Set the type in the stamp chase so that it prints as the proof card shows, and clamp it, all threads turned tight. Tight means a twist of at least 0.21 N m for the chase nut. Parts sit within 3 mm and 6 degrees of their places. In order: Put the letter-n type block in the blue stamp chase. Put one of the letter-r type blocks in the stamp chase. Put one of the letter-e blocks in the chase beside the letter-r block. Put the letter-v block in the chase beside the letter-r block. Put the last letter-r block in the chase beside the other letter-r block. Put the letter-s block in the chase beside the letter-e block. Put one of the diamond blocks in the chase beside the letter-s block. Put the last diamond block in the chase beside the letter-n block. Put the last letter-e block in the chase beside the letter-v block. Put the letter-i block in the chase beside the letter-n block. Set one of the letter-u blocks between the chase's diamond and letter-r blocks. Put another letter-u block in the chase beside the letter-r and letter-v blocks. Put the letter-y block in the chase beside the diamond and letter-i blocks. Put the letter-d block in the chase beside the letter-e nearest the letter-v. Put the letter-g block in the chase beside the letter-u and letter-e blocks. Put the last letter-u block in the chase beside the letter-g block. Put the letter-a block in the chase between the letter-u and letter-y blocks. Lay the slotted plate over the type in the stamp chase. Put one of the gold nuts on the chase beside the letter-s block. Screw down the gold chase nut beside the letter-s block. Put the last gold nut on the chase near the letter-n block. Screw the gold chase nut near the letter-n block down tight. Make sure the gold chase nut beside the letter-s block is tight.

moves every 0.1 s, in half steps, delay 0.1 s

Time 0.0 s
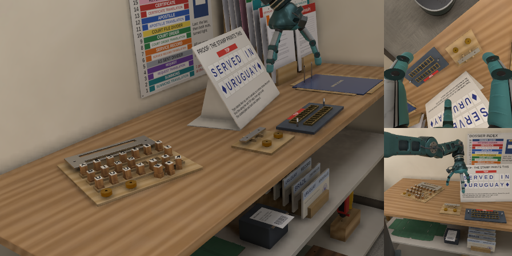C520 R563566578500600500403500523148t500416653i573542653m427542653e578498526

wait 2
R497500503503502501500
R494500507506504500500
R487502511513508500500
R481502513517510500500
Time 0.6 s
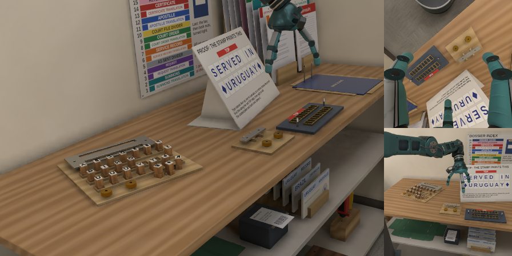C520 R562566579500600503403499525148t500416653i573542653m427542653e578498526

R477502517522514501500
R474500521529518502500
R469496525533520503500
R467498525536524504500
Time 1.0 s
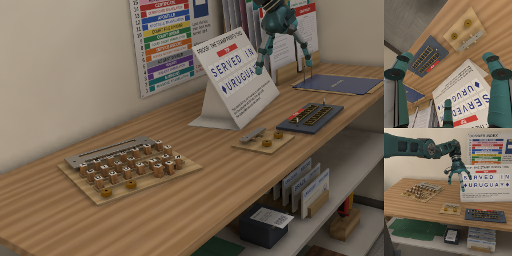C520 R557567584501598520407494535148t500416653i573542653m427542653e576500524

R463490527539526507500
R462488525542530510500
R460484524545532511500
R461478521546534515500
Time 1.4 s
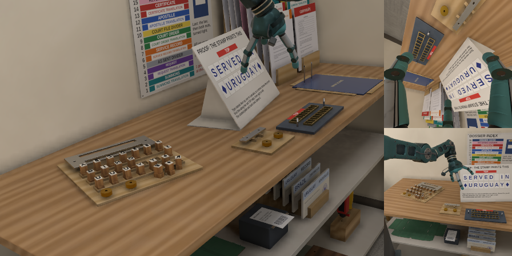C520 R550564591504588547416477549148t500416653i573542653m427542653e572505520

R461474515547538519500
R462470508548540520500
R461466499550542524500
R459466488548542531500
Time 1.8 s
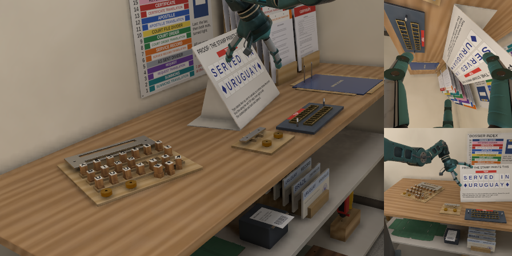C520 R541557594512565575439446557148t500416653i573542653m427542653e567512512

R442472470541540542500
R416486442532536556500
R390500411521530569500
R378508385509528576500
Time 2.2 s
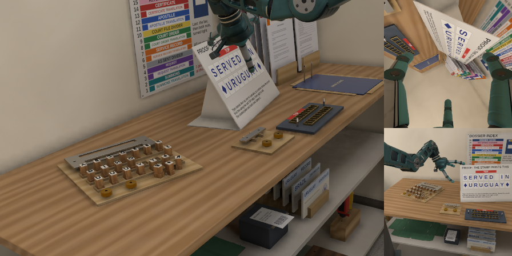C520 R527553586514550585474419552148t500416653i573542653m427542653e564517505

R383510369496526576500
R393512356485526574500
R404514346475524571500
R416514337467522566500
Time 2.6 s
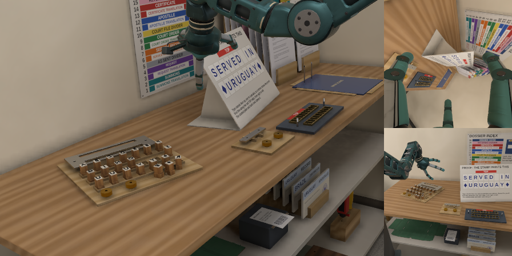C520 R500556554500559580536425555148t500416653i573542653m427542653e561529488

R426512331460520560500
R438508329456518553500
R450506325451514546500
R464502328448510539500
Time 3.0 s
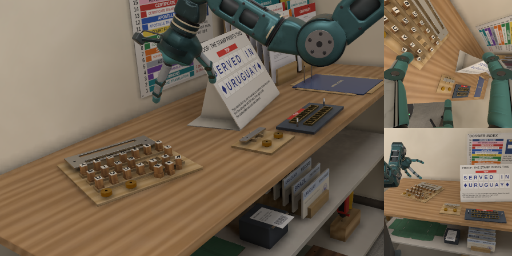C520 R486558523485575564565458564148t500416653i573542653m427542653e562535478

R475496330446506533500
R485490339446504527500
R495486348450500521500
R501484361454498515500
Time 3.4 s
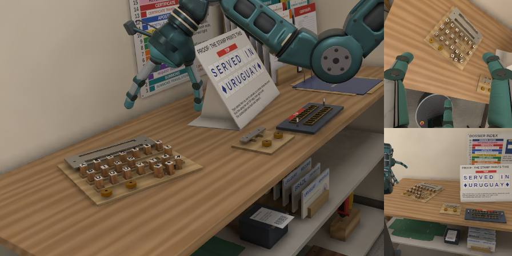C520 R480557488468588535573499568148t500416653i573542653m427542653e565541468

R508484378457496512500
R511484398462496508500
R513486416470496505500
R513488438477496502500
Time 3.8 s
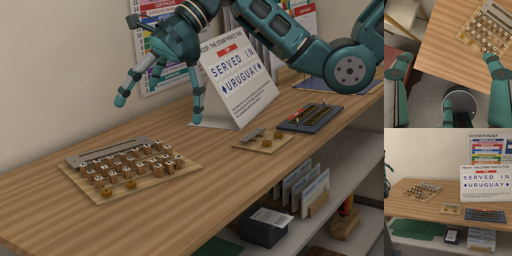C520 R481553460460591506570526566148t500416653i573542653m427542653e569545461

R508490459485498501500
R505496479492498501500
hold
R500500500
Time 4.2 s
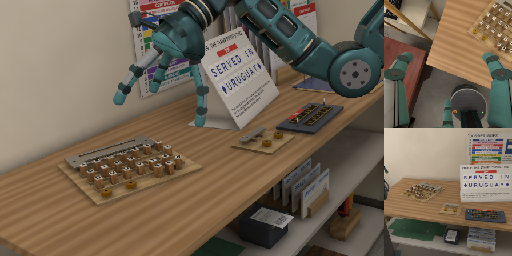C520 R482552454459591499569532565148t500416653i573542653m427542653e570546460

hold
hold
B500500497
B500500486
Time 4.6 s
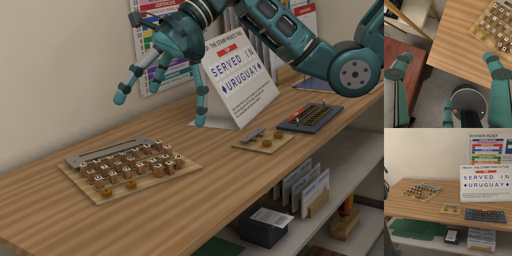C520 R482552454459591499569532565148t500416653i573542653m427542653e570546460

B500500468
R501500504 B500500450
R500500506 B500500439
B500500435
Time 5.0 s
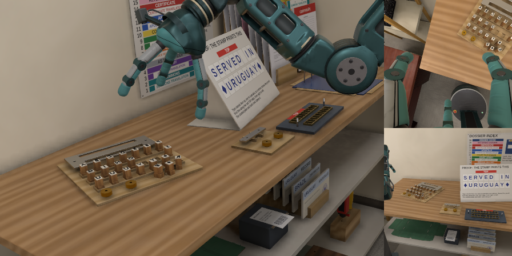C520 R483552470459591503575532558148t500416653i573542653m427542653e571546466

R501500502500502500500 B500500438
B500500448
B500500464
B500500482
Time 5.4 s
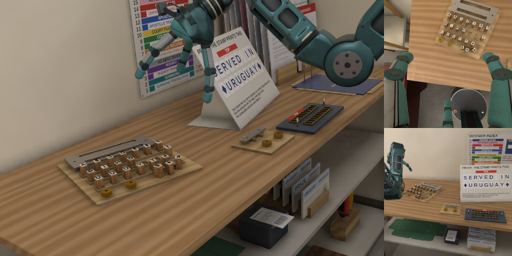C520 R490552498460591511585532543148t500416653i573542653m427542653e575546480

R499500496
hold
hold
hold
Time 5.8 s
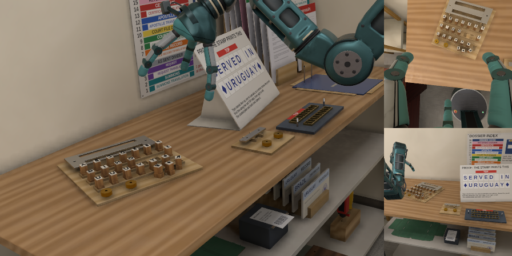C520 R490552499461591511585532542148t500416653i573542653m427542653e576546480

hold
hold
B506500498
B517500494
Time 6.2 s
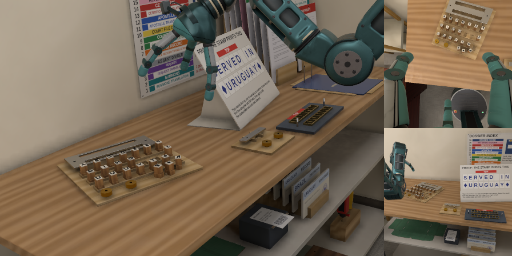C520 R490552499460591511585532542148t500416653i573542653m427542653e575546480

B532500490
B545499486
B555499482
B561499481
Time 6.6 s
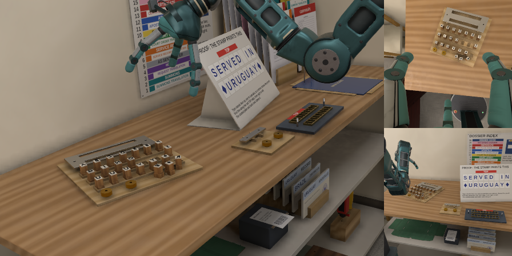C520 R477552514461591513587532539148t500416653i573542653m427542653e562546491

B563499481
B561499480
B554499482
B545499486
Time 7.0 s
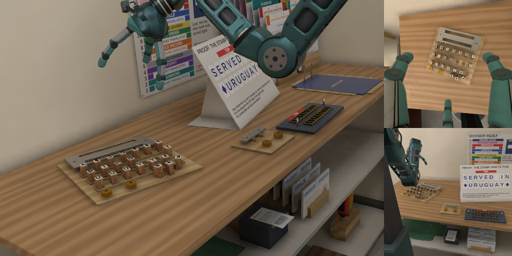C520 R461552534462591514588532535148t500416653i573542653m427542653e547546505

B533500491
B519500496
hold
hold
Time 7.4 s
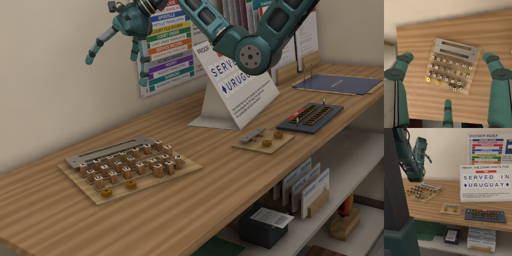C520 R452553545462591515589531532148t500416653i573542653m427542653e536546515

hold
hold
hold
hold
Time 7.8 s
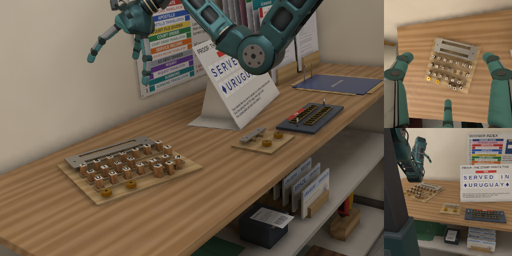C520 R453552544462591515589532532148t500416653i573542653m427542653e536546515

hold
hold
hold
hold
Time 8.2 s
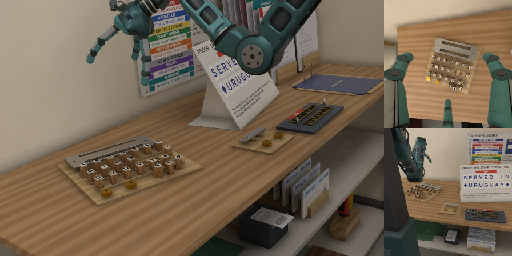C520 R453552544462591515589532532148t500416653i573542653m427542653e536546515

R498502501
R498510501e500510500
R500526500e500526500
R502542499e502540499
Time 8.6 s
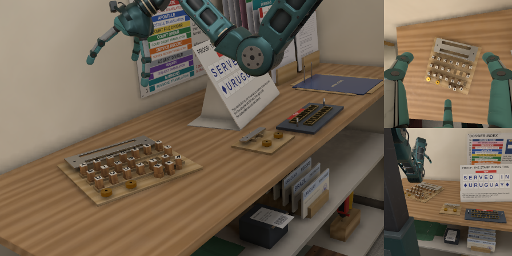C520 R453554544462591515589532532148t500416653i573542653m427542653e536546515

R500552500e504546499
R500552500e504546499
R500546500e502544499
R500540500e500542500
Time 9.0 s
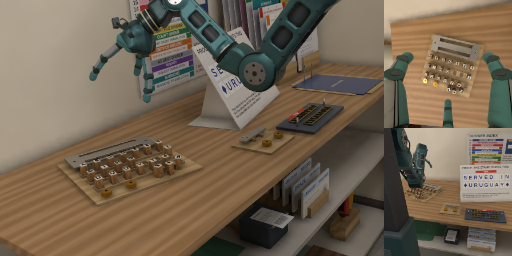C520 R453564544462591515589532532148t500416653i573542653m427542653e537555515

R500530500e494538502
R500516500e493526505
hold
hold
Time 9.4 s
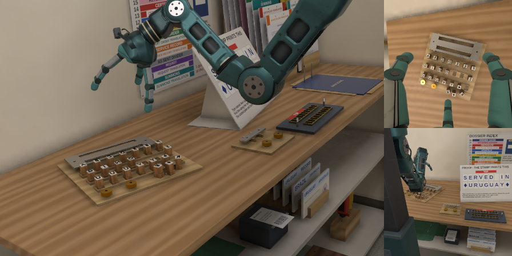C520 R453569544462591515589532532148t500416653i573542653m427542653e536563515

hold
hold
Rt500503499i498499499m494503497
Rt500506501i492495502m485508491
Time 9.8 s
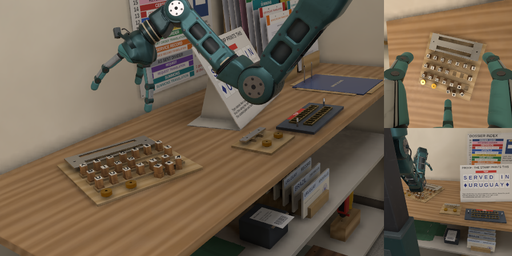C520 R453569544462591515589532532148t500416652i573542653m427542653e536563515

Rt500524507i484490505m485509491
R500500500t500524506i484491504m485509490
Rt500524504i483490503m486508488
Rt500525502i483490502m489506490
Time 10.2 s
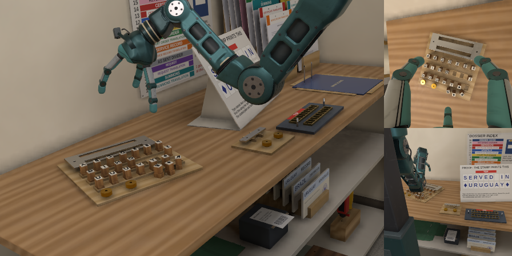C520 R453569544462591515589532532137t500439658i557533657m410552642e536563515

Rt500521500i483490500
Rt500516499i484490500
Rt500509498i484491498
Rt500507498i484491497
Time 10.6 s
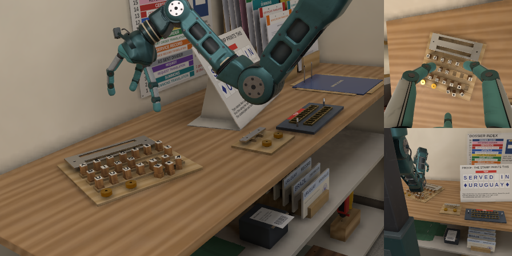C520 R453569544462591515589532532112t500464658i537521657m402556635e536563515

Rt500507498i487493497
Rt500506497i491495497
R500500500502498499500t500506497
R495496498506484498500t500505496
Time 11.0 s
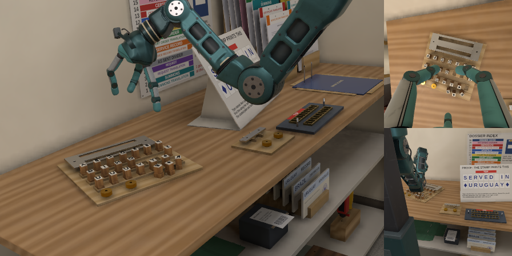C520 R453569544462591515589532533095t500472655i522513654m402556635e536563515

R487494494514466497500i499499499
R478506493523448498500t500502499
R470520494529436498500
R464528496533430498500
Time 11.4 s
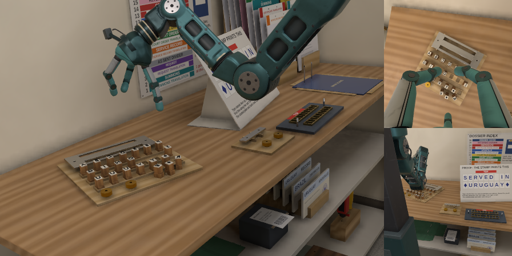C520 R450570543460590516577524559090t500476652i521512653m402556635e534561517

R461526499536430499500
R462524501537432501500
R462522501537432501500
R461522499539430501500
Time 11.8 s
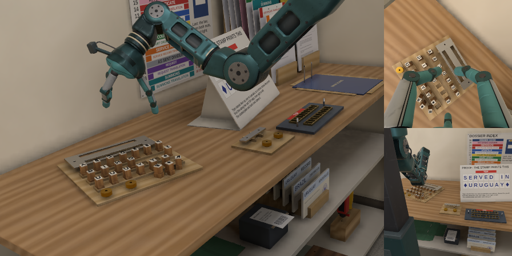C520 R442575543452586517538503592090t500477653i520512653m402556635e528556520

R461520499540432500500
R464520501542434497500
R467520502544434497500
R470518499543434495500
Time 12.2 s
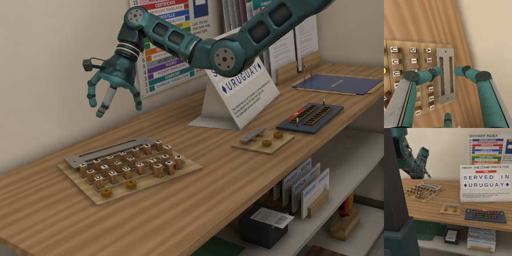C520 R433581543445582516484470594090t500477653i520512652m402557635e519545522

R475518496542434493500
R479518495543434490500
R485518493543434488500
R488518492540434487500
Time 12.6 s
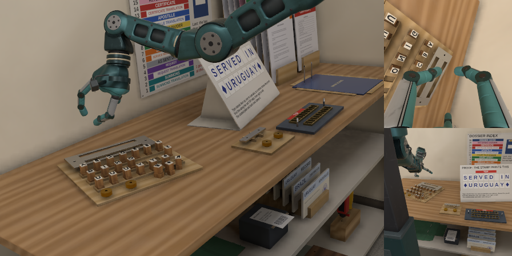C520 R429584543443581515447450569090t500477653i520512653m402556635e513538520

R495518491540434487500
R500518489539434485500
R506518487536434482500
R509516484535432480500
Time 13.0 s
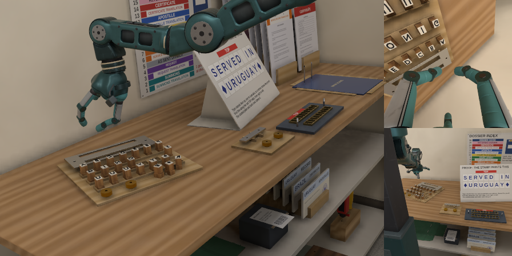C520 R428588541446584511419445520090t500477653i520512653m402557635e508531517

R513518484534432481500
R519520482531430480500
R522520483528430479500
R523520483524430478500
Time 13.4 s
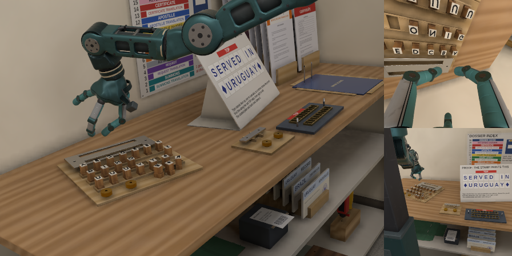C520 R431592537455589505415459466090t500477653i520512653m402556635e506531511

R525522480522428479500
R525522480520426480500
R523524483516426481500
R523524483513426482500
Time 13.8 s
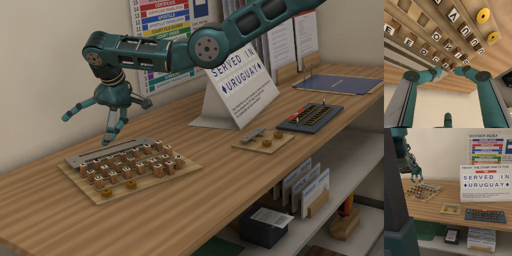C520 R437597533469595498441479422090t500477653i520512653m402556635e508538506

R522526485511426485500
R519528487510430488500
R514528491507438491500
R506526493504452494500
